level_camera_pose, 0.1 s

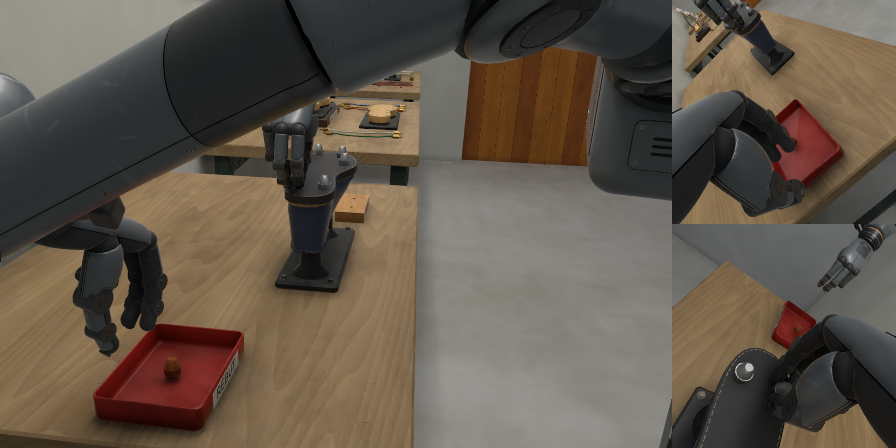R -53 240 870, 0 100 -1, -25 -1 -97, 10, tips 17 34 123, 25 61 123, 6 60 125, -13 42 57. L -187 279 484, 0 100 0, -27 0 -96, 30, tips 17 -24 123, 26 -70 125, 6 -70 125, -13 -40 67. Base. Camera 416, 1 34 94, 100 -2 0
R487560468500600499475499403010t500500500i500500500m500500500r500500500 L453570371500600500473500404030t500500500i500500500m500500500r500500500 B500500500

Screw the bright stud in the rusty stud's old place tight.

R487561466500600499440499420000t500514496i500497500m500490496r500499500
